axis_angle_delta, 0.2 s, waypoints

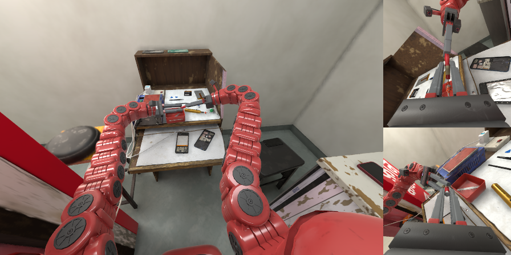R 763 -58 200, 25 90 -36, 70 -42 -57, 12. L 768 -12 185, 23 -96 -15, -84 -12 -53, 16. Camera 168 -9 584, 73 -8 -68, -11 -99 0

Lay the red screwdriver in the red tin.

right position: 0.0 0.0 0.0; gripper: 0.7
left position: 0.0 0.0 0.0; rotation: 0.47 -0.67 0.57 0.3; gripper: 1.1
